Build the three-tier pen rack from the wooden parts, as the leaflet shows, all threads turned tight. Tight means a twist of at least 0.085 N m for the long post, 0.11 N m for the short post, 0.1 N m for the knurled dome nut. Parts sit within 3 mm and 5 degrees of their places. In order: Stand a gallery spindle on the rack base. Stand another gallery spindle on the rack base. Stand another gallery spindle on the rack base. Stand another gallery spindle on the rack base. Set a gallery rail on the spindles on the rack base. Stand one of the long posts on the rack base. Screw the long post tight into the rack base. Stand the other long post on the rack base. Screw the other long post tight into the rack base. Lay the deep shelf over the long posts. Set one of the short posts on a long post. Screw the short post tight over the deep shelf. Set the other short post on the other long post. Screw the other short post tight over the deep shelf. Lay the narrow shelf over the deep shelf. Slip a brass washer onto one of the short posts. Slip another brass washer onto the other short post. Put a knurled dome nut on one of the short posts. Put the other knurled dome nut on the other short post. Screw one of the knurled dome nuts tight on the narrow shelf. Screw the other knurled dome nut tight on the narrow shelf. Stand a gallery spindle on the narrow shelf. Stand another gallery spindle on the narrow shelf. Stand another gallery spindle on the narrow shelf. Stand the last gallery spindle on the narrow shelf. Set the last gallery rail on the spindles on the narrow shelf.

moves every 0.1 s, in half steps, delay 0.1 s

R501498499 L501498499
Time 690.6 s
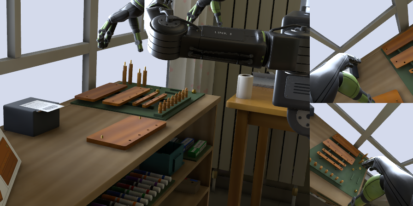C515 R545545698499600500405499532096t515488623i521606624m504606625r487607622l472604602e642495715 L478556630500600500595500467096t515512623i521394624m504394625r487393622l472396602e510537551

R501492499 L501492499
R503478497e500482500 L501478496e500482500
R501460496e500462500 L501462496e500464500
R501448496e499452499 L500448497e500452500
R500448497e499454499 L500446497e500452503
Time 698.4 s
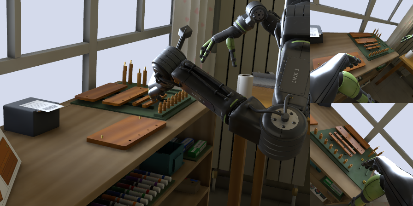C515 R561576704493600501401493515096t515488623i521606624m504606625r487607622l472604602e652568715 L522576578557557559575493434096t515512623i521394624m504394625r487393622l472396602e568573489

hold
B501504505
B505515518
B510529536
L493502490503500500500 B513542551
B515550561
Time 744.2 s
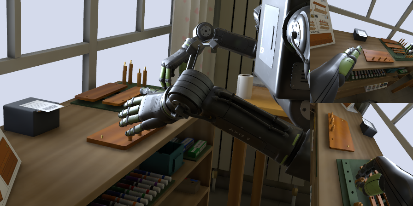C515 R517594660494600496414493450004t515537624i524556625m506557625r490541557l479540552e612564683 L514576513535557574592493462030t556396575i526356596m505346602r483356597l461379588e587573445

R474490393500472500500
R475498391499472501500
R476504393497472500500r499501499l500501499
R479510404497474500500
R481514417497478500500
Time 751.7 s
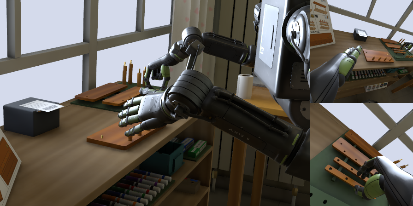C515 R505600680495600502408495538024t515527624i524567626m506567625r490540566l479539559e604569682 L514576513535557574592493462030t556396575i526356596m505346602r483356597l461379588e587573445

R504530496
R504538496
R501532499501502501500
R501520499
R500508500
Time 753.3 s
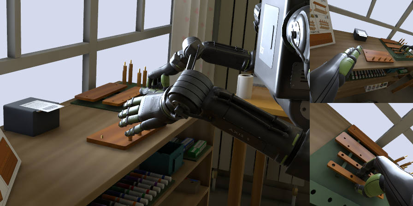C515 R506608680494600502408494539013t515532624i524560625m507560625r490540566l479539559e606572679 L514576513535557574592493462030t556396575i526356596m505346602r483356597l461379588e587573445

R500496500m499496498l501500497
R500490500m499495498r500500497
R500484500r500500497l501501498
R499478499l500500498e497488511
R493464490r500500497l500500498
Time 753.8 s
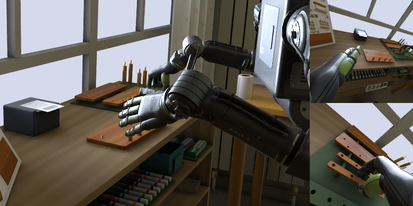C515 R506606680494600502408494539012t515533624i524560626m506560625r490540562l479540556e606571680 L514576513535557574592493462030t556396575i526356596m505346602r483356597l461379588e587573445

R484448476
R471434458r500501497l500501498
R461430442
R457442427499502499500
R457462416r500501498l500501498
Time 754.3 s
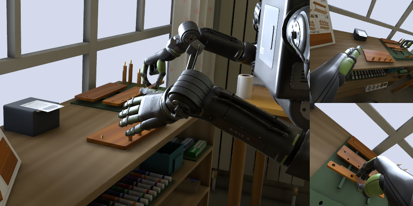C515 R498590667495600502408494539012t515533624i524560626m506560625r490541558l479541553e591565687 L514576513535557574592493462030t556396575i526356596m505346602r483356597l461379588e587573445

R462480407500502500500
R468492401
R475500394499502501500t502511497r499501499
R481504391
R492506391
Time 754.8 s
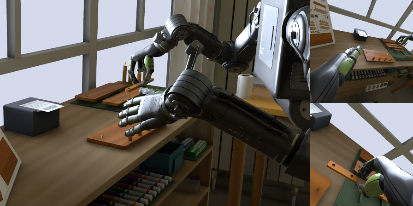C515 R491588643495600502409494541012t515533624i524560626m506560625r490542556l478541551e566573678 L514576513535557574592493462030t556396575i526356596m505346602r483356597l461379588e587573445

R500508391500500500500
R507510392
R513510395500502500500e443532427
R516508407e435484467
R516508423e419428511
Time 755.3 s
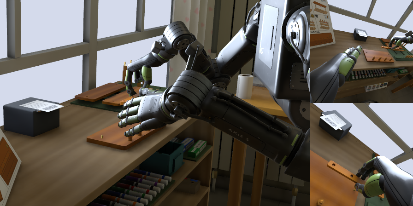C515 R492591614495600502409494542012t515533624i524560626m506560625r490542556l478542551e549580661 L514576513535557574592493462030t556396575i526356596m505346602r483356597l461379588e587573445

R516508438e413402521
R522512438497502497500e412402501
R528516432e416414474
R524524450499502499500e445446471
R513530479e481486485
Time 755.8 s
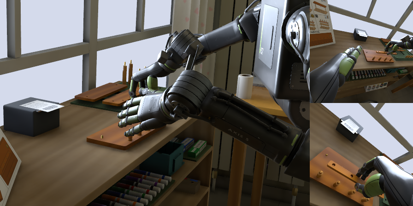C515 R498595595495600502410494543012t515533624i524560626m506560625r490542556l478542551e527559659 L513576513535557574592493462030t556396575i526356596m505346602r483356597l461379588e587574445

R506524497
hold
hold
hold
hold
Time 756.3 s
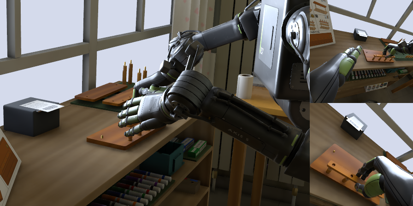C515 R498599594495600502410495543012t515533624i524560626m506560625r490542556l478542551e528559658 L513576513535557574592493462030t556396575i526356596m505346602r483356597l461379588e587574445

hold
hold
R503498503
hold
R503498503
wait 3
R501500501
R500502500499500499500
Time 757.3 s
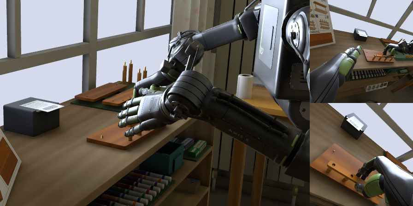C515 R498599594495600502410495543012t515533624i524560626m506560625r490542556l478542551e528559659 L513576513535557574592493462030t556396575i526356596m505346602r483356597l461379588e587574445

hold
R501500501497500500500
R501500501497500500500
hold
hold
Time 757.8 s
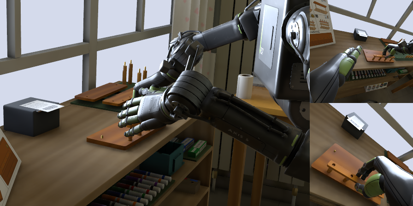C515 R498599594496600500410496543012t515533624i524560626m506560625r490542556l478542551e528560659 L513576513535557574592493462030t556396575i526356596m505346602r483356597l461379588e587574445

hold
R501500501i498493498m500495498r500501500
R501500501499500499500
R501500501
R501500501
hold
R501502501
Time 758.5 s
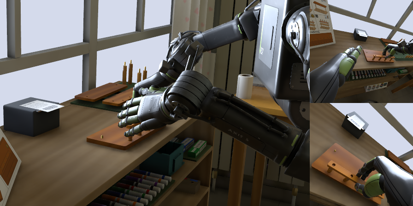C515 R498600594497600500410497543012t515533624i523559626m506560625r490543556l478542551e529560659 L513576513535557574592493462030t556396575i526356596m505346602r483356597l461379588e587574445

R501504501
R501504501
R501502501
hold
hold
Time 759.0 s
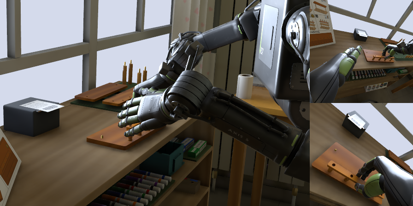C515 R498601594497600500410497543012t515533624i523559626m506560625r490543556l478542551e529560659 L513576513535557574592493462030t556396575i526356596m505346602r483356597l461379588e587574445

hold
R501502501
R501506501
R501506501
R501504501t500509497i499495498m500496498
Rt500503499i500498499m500499499
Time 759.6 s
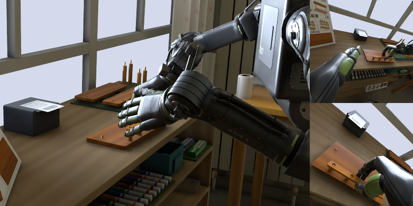C515 R498602594497600500410497543012t515533624i523559626m506560625r490543556l478542551e529561659 L513576513535557574592493462030t556396575i526356596m505346602r483356597l461379588e587574445

Rt500499500i500501500m500501500
Rt500497500i500504500m500504500
Rt500495500i500505500m500505500
Rt500492500i500509500m500508500r500499502l500500503
Rt500495500i500506500m500505500r500498506l500499503
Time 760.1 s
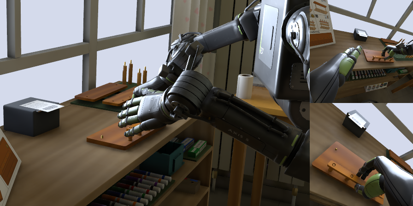C515 R498602594497600500410497543020t515529624i523564625m506564625r490543556l478542551e529561659 L513576513535557574592493462030t556396575i526356596m505346602r483356597l461379588e587574445

Rr500499504l501498506
hold
R501494501r500500502l500500503
R501490501l500500502
R501482501r500500502l500500502
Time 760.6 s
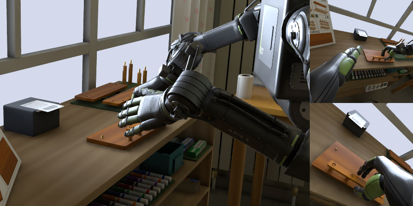C515 R498602594497600500410497543029t515525624i523569625m506568625r490541562l478540557e529561659 L513576513535557574592493462030t556396575i526356596m505346602r483356597l461379588e587574445

R501472504m500501500r500500502l501499502
R497454511r500500502e489468509
R495442526r500500502e487440524
R486448557500498500500e509420559
R480464586r500499501e542426586
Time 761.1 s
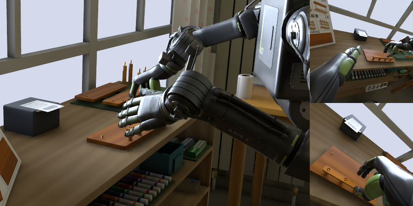C515 R497592597497600500410497543029t515525624i523569625m506569625r490541565l479539559e528549665 L513576513535557574592493462030t556396575i526356596m505346602r483356597l461379588e587573445

R475474602500498500500r500499501
R478476596500496500500
R488484561
hold
R500498500
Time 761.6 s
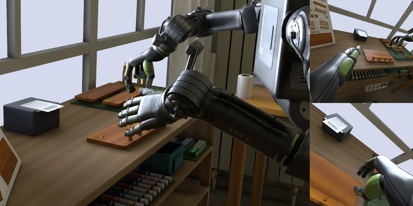C515 R492586618497600500409497541029t515525624i523569625m506569625r490540566l479539560e541540681 L514576513535557574592493462030t556396575i526356596m505346602r483356597l461379588e587574445

hold
hold
hold
R500498503
R494496506
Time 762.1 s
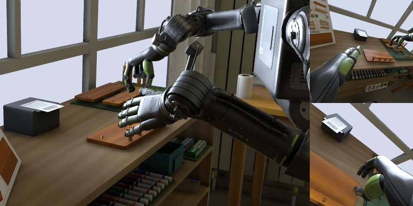C515 R492586618497600500409497541029t515525624i523569625m506569625r490540566l479539560e541540681 L514576513535557574592493462030t556396575i526356596m505346602r483356597l461379588e587574445

R485494510
R472490520503498500500e506504503
R459486530504498499500e506510500
R451484541504498496500e509510503
R444480551504498496500e510512504
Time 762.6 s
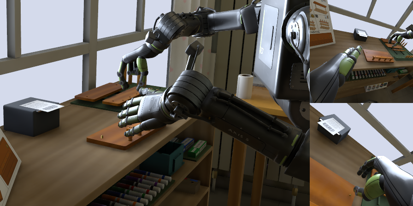C515 R484584623498600502408497540029t515525624i523569625m506569625r490540566l479539560e543542682 L514576513535557574592493462030t556396575i526356596m505346602r483356597l461379588e587573445

R440476567504496496500e514514506
R437470581501496496500e517512508
R439468597501496496500e518510510
R443468612501496496500e521514510
R452468629500496497500e521512510
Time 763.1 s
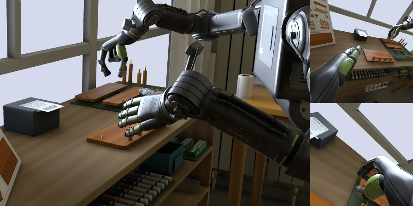C515 R466576648503600504407502536029t515525624i523569625m506569625r490540566l479539560e547545683 L513576513535557574592493462030t556396575i526356596m505346602r483356597l461379588e587573445

R462470642499496499500e526512511
R476476650497494500500e526512511
R493480656497494500500e527514510
R507486658497494503500e528510511
R521492655499494504500e526506511
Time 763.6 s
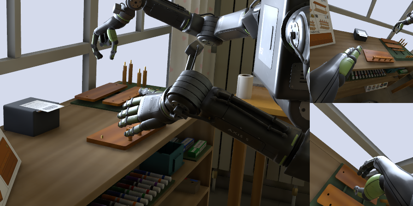C515 R460571684505600501405504532029t515525624i523569625m506569625r490540566l479539560e553548686 L513576513535557574592493462030t556396575i526356596m505346602r483356597l461379588e587574445

R533498650500494506500e526510508
R541506638500496506500e523506508
R546510627501496507500e524502510
R551512611501496507500e524504507
R550514594501498507500e520506505
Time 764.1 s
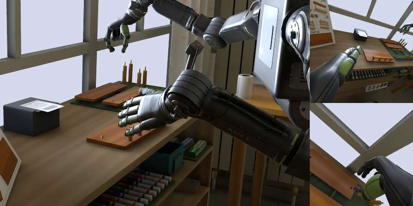C515 R470573722499600500404499528029t515525624i523569625m506569625r490540566l479539560e559549688 L513576513535557574592493462030t556396575i526356596m505346602r483356597l461379588e587573445

R547516577503498506500e517504505
R540514562503498506500e513502504
R532510545e511502500
R523506528503500503500
R511502514
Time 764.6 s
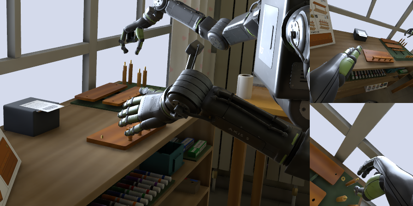C515 R480577740494600501404494526029t515525624i523569625m506569625r490540566l479539560e562550689 L514576513535557574592493462030t556396575i526356596m505346602r483356597l461379588e587573445

hold
hold
hold
hold
R501496496
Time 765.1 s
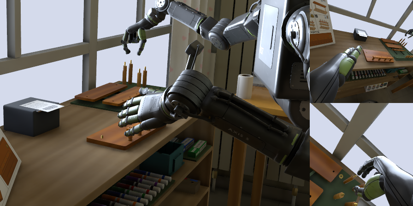C515 R481577741494600502404494526029t515525624i523569625m506569625r490540566l479539560e563550689 L514576513535557574592493462030t556396575i526356596m505346602r483356597l461379588e587573445

R503496494
R501496496
hold
hold
R499498499
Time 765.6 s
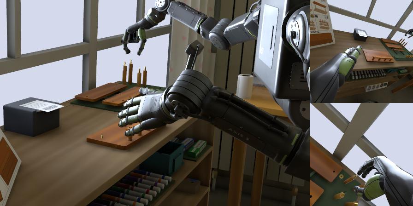C515 R481577741494600502404494526029t515525624i523569625m506569625r490540566l479539560e563550689 L514576513535557574592493462030t556396575i526356596m505346602r483356597l461379588e587573445

R489504503
R475512509
R469520512
R470522510500500500500
R483512506
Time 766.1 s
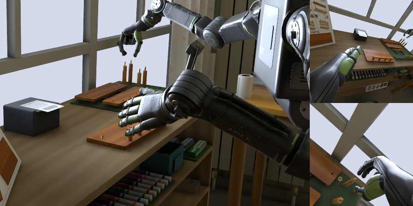C515 R476581743494600501404494526029t515525624i523569625m506569625r490540566l479539560e554547687 L513576513535557574592493462030t556396575i526356596m505346602r483356597l461379588e587573445

hold
R501496499
hold
R500500497
R500512497
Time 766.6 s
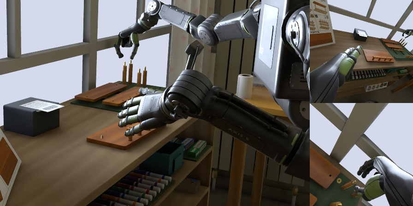C515 R474582743494600501404494526029t515525624i523569625m506569625r490540566l479539560e552546686 L514576513535557574592493462030t556396575i526356596m505346602r483356597l461379588e587573445

R499526499
R500536500
R501540499
R501534499
R501524499
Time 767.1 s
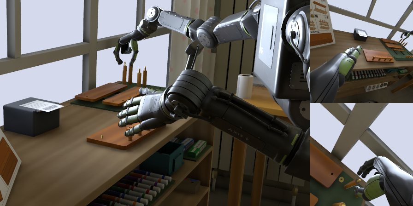C515 R474591743494600501404494526029t515525624i523569625m506569625r490540566l479539560e552549685 L513576513535557574592493462030t556396575i526356596m505346602r483356597l461379588e587573445

R501512499
hold
hold
Rt500505500i500495500m500496500
hold
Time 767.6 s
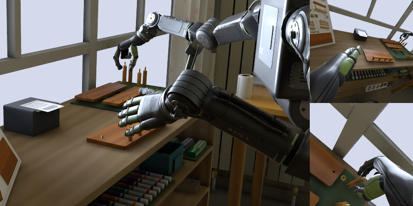C515 R473594743494600501404494526029t515525624i523569625m506569625r490540566l479539560e551550684 L513576513535557574592493462030t556396575i526356596m505346602r483356597l461379588e587573445

Rt500505500i500495500m500496500
Rt500504500i500495500m500496500
Rt500504500i500495500m500496500
Rt500504500i500495500m500496500
Rt500504500i500494500m500496500
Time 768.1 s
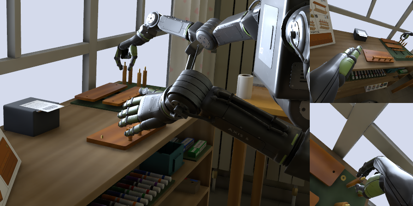C515 R473594743494600501404494526014t515532624i523560626m506562625r490540566l479539560e551550684 L513576513535557574592493462030t556396575i526356596m505346602r483356597l461379588e587573445

Rt500505500i500494500m500496500
Rt501500500i500499500m500496501
Rt500500499m500495500
Rt501506498i499495498m500499499
Rt501512497i499493498m500499498r500500498l500501498
